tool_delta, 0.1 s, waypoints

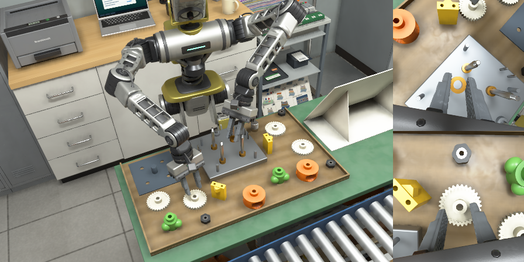R -104 992 839, 14 97 -19, -80 0 -59, 35. L 41 926 1003, -29 88 -37, -78 1 62, 22. Base. Camera 1065, -6 66 75, 100 9 0

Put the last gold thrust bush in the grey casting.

R500500499500500500500 L466540449499500501490 B500500500
